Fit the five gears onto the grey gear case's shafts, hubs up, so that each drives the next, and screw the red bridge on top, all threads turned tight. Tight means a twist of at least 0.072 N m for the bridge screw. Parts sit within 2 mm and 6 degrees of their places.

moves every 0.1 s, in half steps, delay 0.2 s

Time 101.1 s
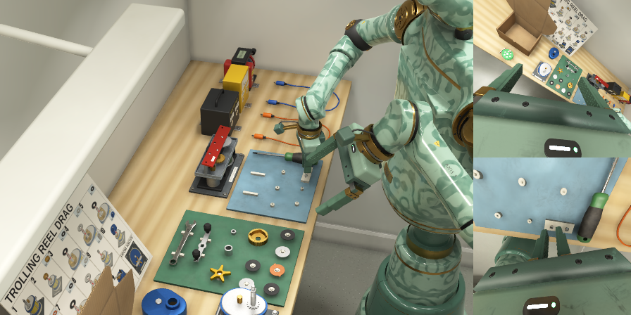C539 R554839655500600501484499599016e592759711 L543723505432573510491479597110e622719453

R502528500498502500500
R500520500
R500512502500500500500
hold
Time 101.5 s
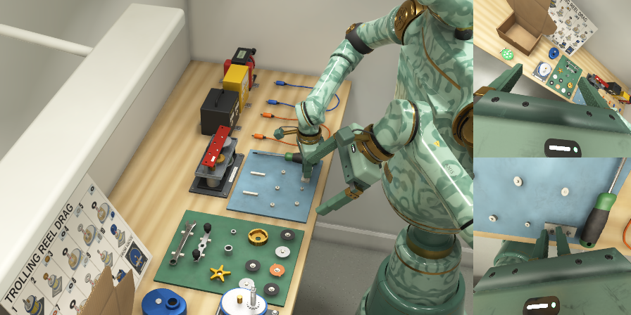C539 R554844655500600500485500599016e593762710 L543723505433573510491479597110e622719453

hold
R500498500500500500484
hold
hold
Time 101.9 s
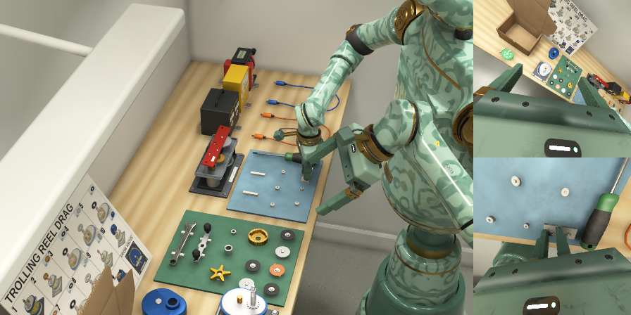C539 R554845655500600500485500599011e593762710 L543723505432573510491479597110e622719453

hold
hold
R502500500
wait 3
R498480500
R494462499
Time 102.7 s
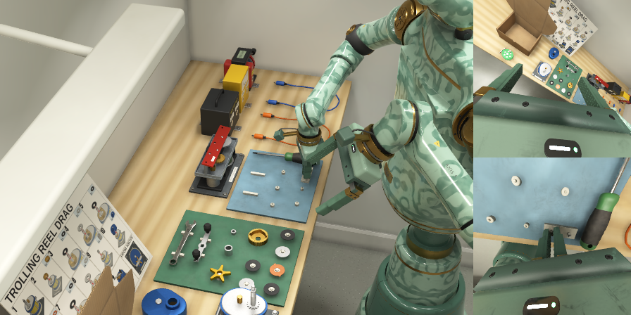C539 R555845655500600500485500599008e593762710 L543723505432573510491479597110e622719453

R471454495500496500500
R443452490500494500500
R420454486500492498500
R408460485500490498500
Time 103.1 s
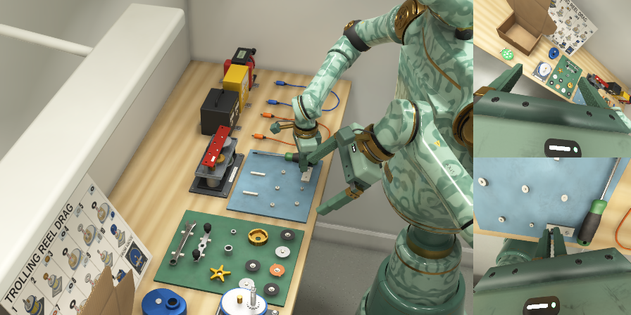C539 R548835654500600500483500598008e589759710 L544723505432573510491479597110e623719453

R406462485498490500500
R406460485500490502500
R404460485500490502500
R402460484500490502500
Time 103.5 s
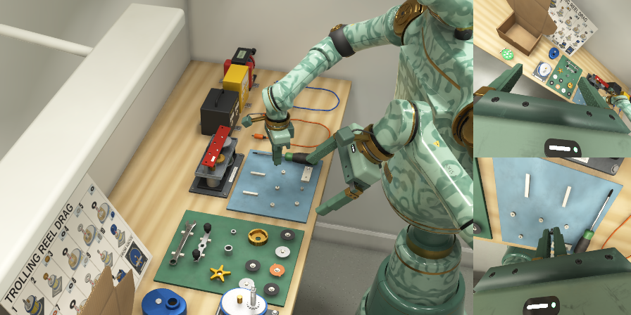C539 R527827650501600500475500597008e577759702 L543723505432573510491479597110e622719453

R404462483500490502500
R406462485500490500500
R406460485500490500500
R406464485500492502500
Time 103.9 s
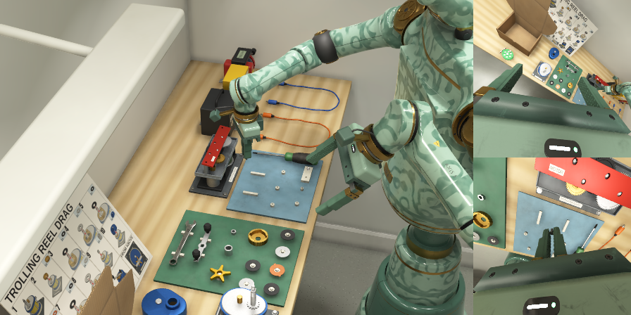C539 R508819647501600500468500595008e567758693 L543723505433573510491479597110e622719453

R410478487500492502500
R418490488500492502500
R445510491500494504500
R474524497
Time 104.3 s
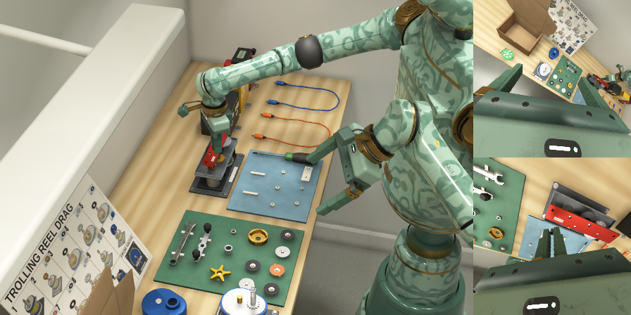C539 R485812643502600499461501592008e551751672 L543723505433573509491479597110e622719453

R492520501
hold
R502502502500500500500
hold
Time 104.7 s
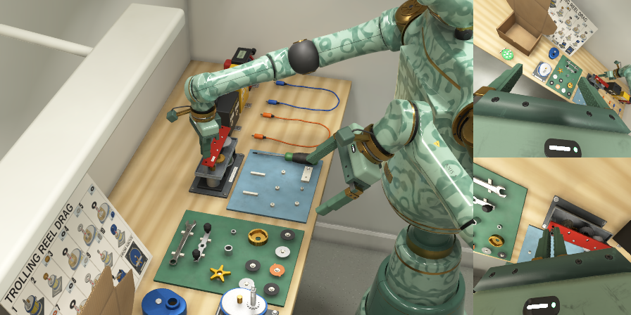C539 R482816643500600500460500592008e549751668 L543723505432573510491479597110e622719453

R500500500
R500508502
R500514504
R500516504
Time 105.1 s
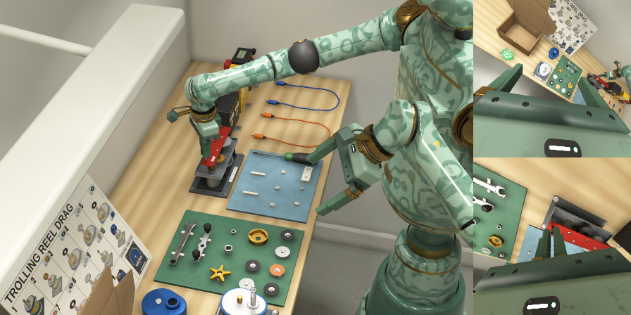C539 R482816643500600500460500592008e549751668 L543723505433573510491479597110e622719453

R500516502
R500512500
R500510500
hold
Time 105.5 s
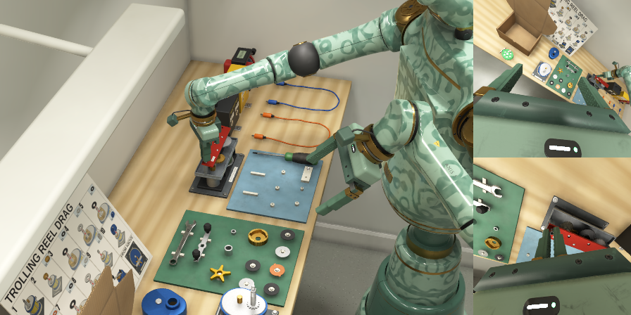C539 R481820644500600500460500592008e549752666 L543723505433573510491479597110e623719453

hold
hold
R502504500
R502508500
R500506502502498500500
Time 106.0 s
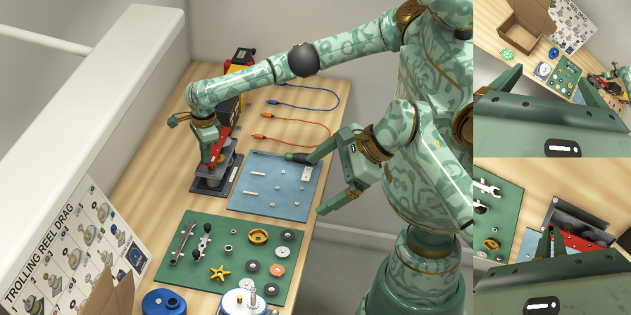C539 R481821644500600500460500592008e549752665 L543723505433573510491479597110e622719453

hold
hold
hold
R500502502500546500500
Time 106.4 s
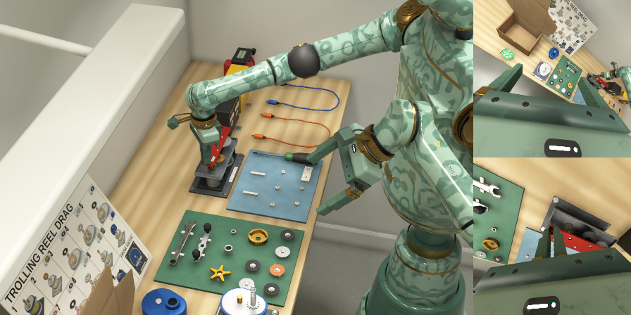C539 R482822643500600500459500591008e549752664 L544723505432573510491479597110e623719453

R500502502500592498500
R500502502500606498500
R500502502502606498500
R500502502502606498500
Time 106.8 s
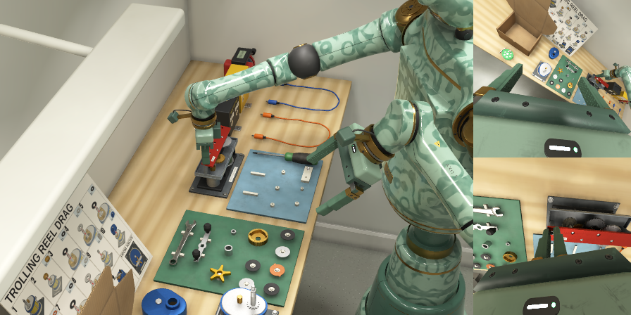C539 R482822643500600499503501600008e549753664 L544723505432573510491479597110e623719453

R500502502502608500500
R500502502502608500500
R500502504500610498500
R500502504500608498500
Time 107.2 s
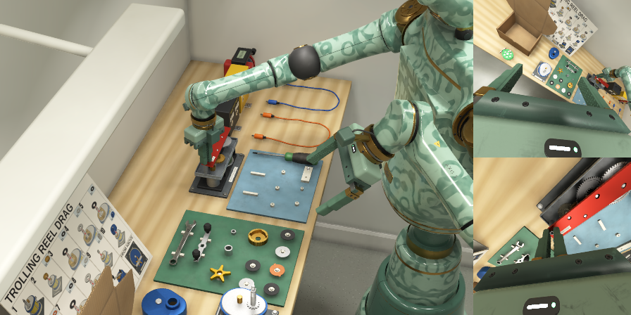C539 R481822643500600500581500559008e550754664 L543723505432573510491479597110e623719453

R500502504502606498500e498498502
R500502504502606498500
R500502504502606498500
R502502504502608498500
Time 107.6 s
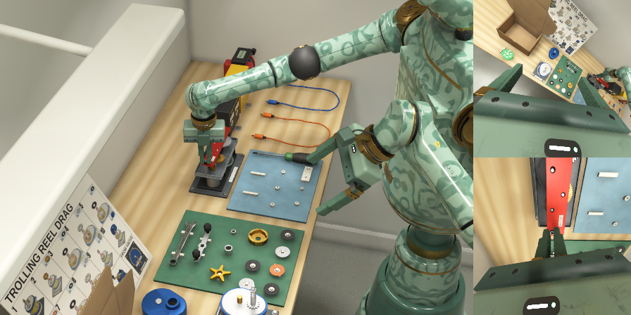C539 R481822643499600499598500482008e550754664 L543723505433573510491479597110e622719453

R502502504502608498500
R502502504500606498500
R502502504500606498500
R502502504500608498500
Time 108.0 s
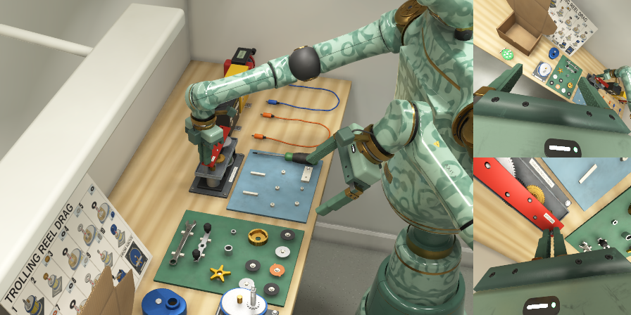C539 R481822643499600500553500415008e550754664 L543723505433573510491479597110e622719453

R502502504502606498500
R502502504502606498500
R504502502500608498500e498498500
R504502502500608498500
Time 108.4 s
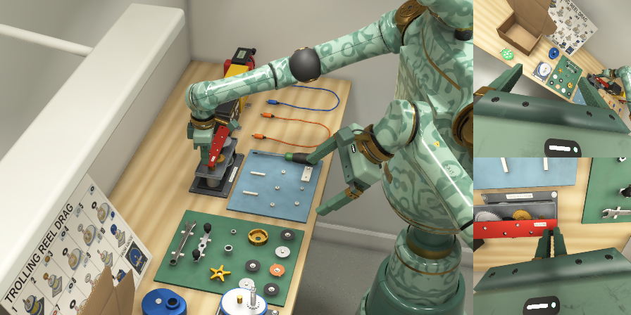C539 R481822643499600500475500403008e550755663 L543723505433573510491479597110e622719453

R504502502500606498500
R502502502500606498500
R502502502500606498500
R502502502500608498500
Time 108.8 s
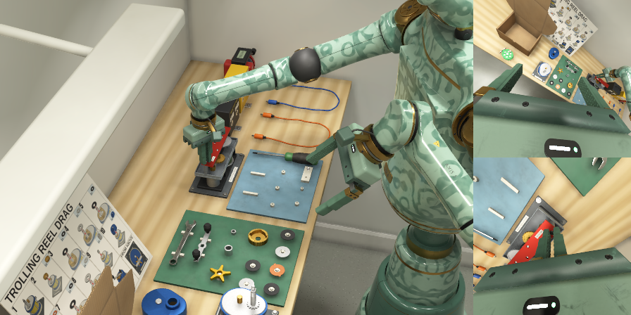C539 R481822643499600500412500452008e550755663 L543723505432573510491479597110e622719453

R502502502500598498500
R502502502500560498500
hold
hold
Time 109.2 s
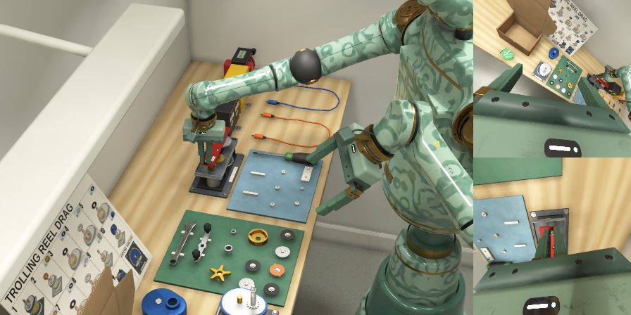C539 R481822643500600500401500515008e551756662 L543723505432573510491479597110e623719453

R502502502502500500500
hold
hold
R502502502500498500510
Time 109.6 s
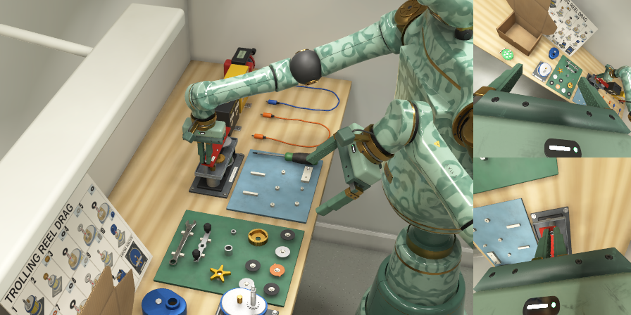C539 R481822643500600500402500519008e551756662 L543723505433573510491479597110e623719453

R502502502500498498506
hold
hold
R500500498500492502500
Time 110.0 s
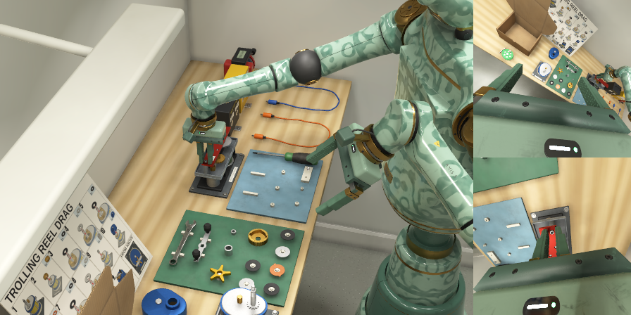C539 R482822644501600500402501519014e551756662 L543723505433573510491479597110e622719453

R500500498500456502500
R500500500500416500500
R500500500498398500500
R500500500498396500500e497492508
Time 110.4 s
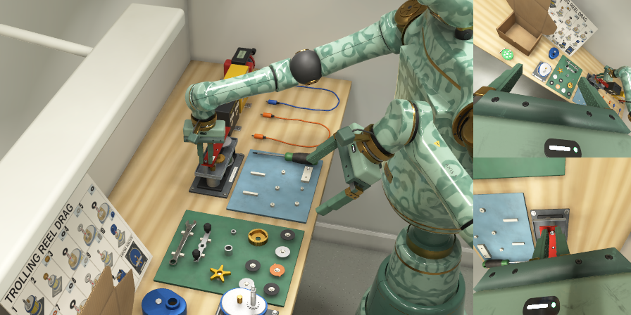C539 R481822644500600501401500485014e551755662 L543723505432573510491479597110e622719453

R502498500500396502500
R500498502500394502500
R500500502498396500500
R500500500498396500500
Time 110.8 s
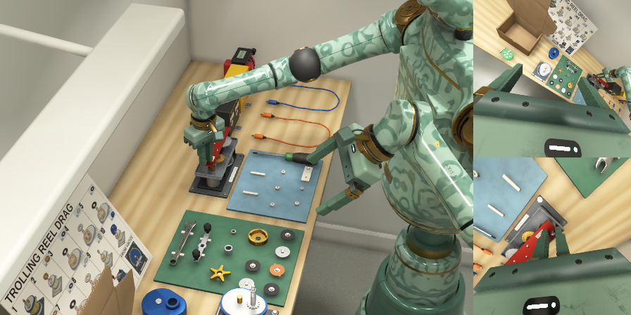C539 R481822644500600501442500418014e550755664 L543723505433573510491479597110e622719453

R500498500500396502500
R500498500500396502500
R502500500500398500500
R502500500500398500500
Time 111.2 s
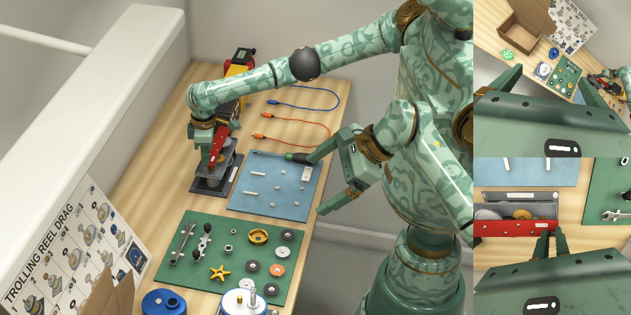C539 R481822644500600500519500402014e550755664 L543723505433573510491479597110e622719453

R500498500500394502500
R500498500498396502500
R500500500498396500500
R500500500500396502500
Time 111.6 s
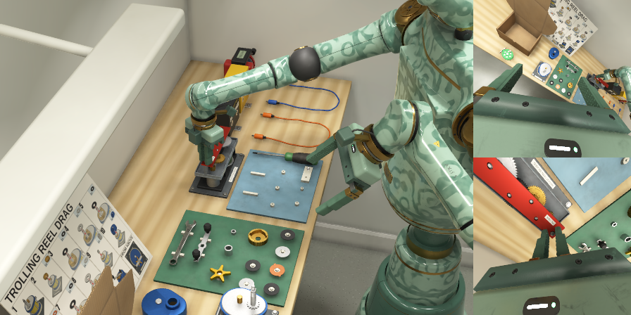C539 R481822643500600500584500445014e550754664 L543723505433573510491479597110e622719453

R500498500500396502500
R502498500500396502500
R502498500500396502500e497494506
R500500502500396502500
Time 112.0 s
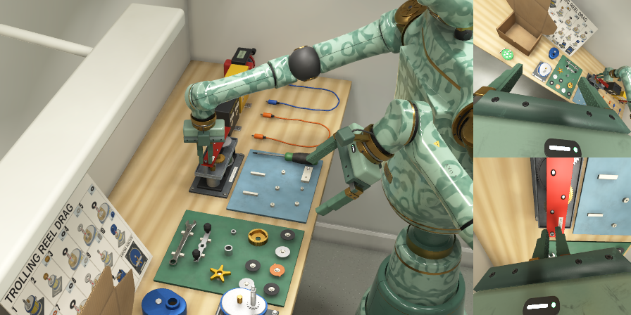C539 R481822643500600500598500522014e550754664 L543723505433573510491479597110e622719453

R500498502498396500500
R502498500500396500500
R500498500500396502500
R500500500498396502500
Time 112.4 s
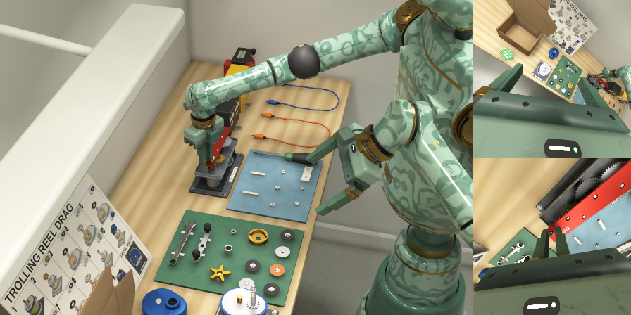C539 R482822644500600500552500585014e550753664 L543723505433573510491479597110e622719453

R500500500498396502500
R500500500500402502500
R502500502500440500500
hold
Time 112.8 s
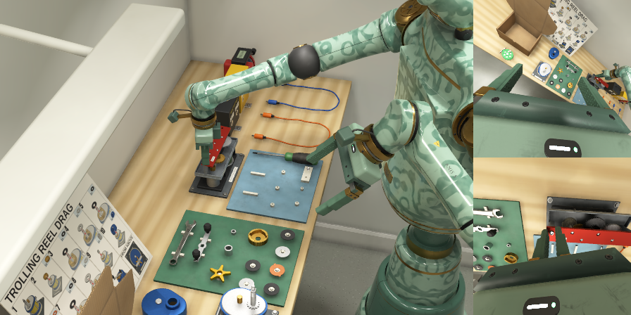C539 R481822643500600500476500597014e550753664 L543723505433573510491479597110e622719453

R500498500500498500500
R500498500500500500486
hold
hold
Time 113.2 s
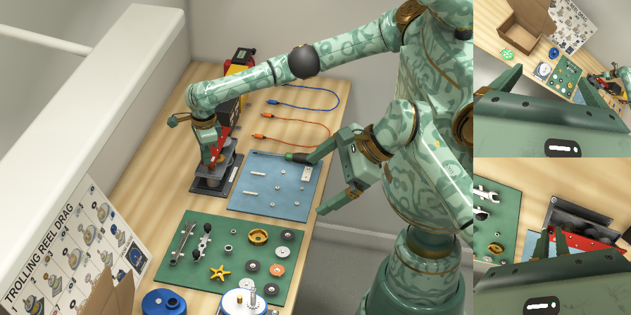C539 R482822643501600500468500595008e549753664 L543723505433573510491479597110e622719453

hold
R500500502500508500500
R500500502500544500500
R500500502502584500500
R500500502502602498500
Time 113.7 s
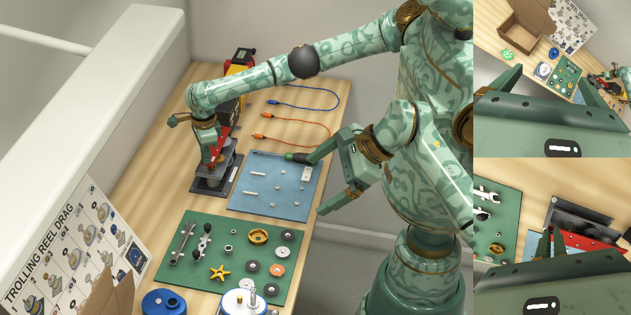C539 R482822643500600500475501597008e550753664 L543723505432573510491479597110e622719453

R500500502500604498500
R500500502502604500500e498496504
R500500502502606500500
R500500504502604498500
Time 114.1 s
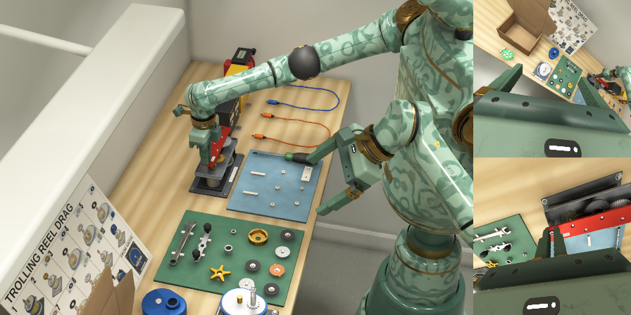C539 R482822643500600499549501587008e550753664 L543723505432573510491479597110e622719453

R500500504502606498500
R500500504502606498500
R500500504502606498500
R500500504502604498500
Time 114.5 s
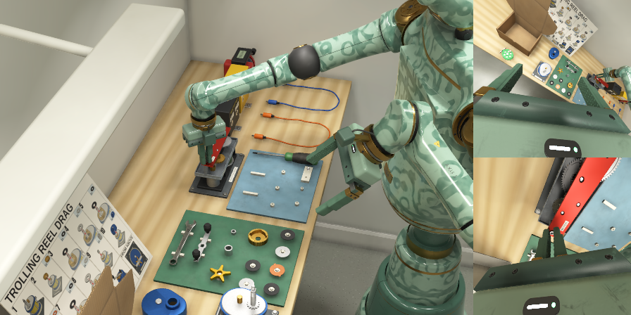C539 R481822643500600500594500535008e550753664 L543723505433573510491479597110e623719453

R502500504502606498500
R502500504502604498500
R502500504500606498500
R502500504500604498500
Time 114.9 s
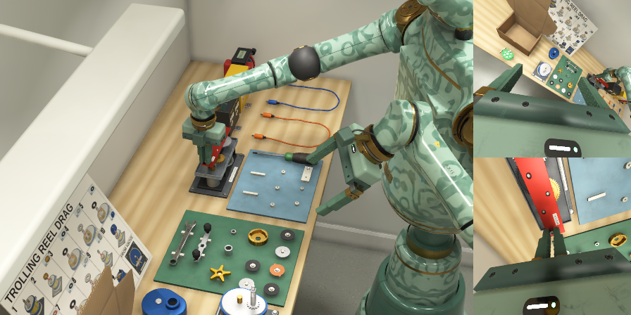C539 R481822643500600500585500448008e550754664 L543723505433573510491479597110e623719453

R502500504502602498500e498498504
R502500504502606498500
R502500504502604498500
R502500504502604498500
